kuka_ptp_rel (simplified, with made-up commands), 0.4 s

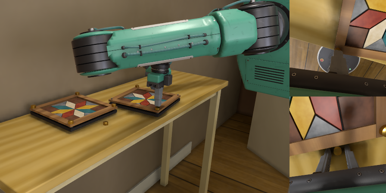R joints 88 19 -109 91 87 -71 -25, 580 -30 874, 0 0 -100, 99 15 0, 32. L joints 76 51 -92 131 -106 86 93, 410 184 920, 0 -1 -100, 20 -98 1, 0. Torso joints 666. Base. Camera -171 976 1280, 60 -73 -33, -76 -64 4

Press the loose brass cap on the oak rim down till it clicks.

L: PTP_REL {A1 -0.67, A2 0.03, A3 -0.35, A4 -0.29, A5 -0.88, A6 -0.45, A7 -0.19}
L: GRIP(0.2)
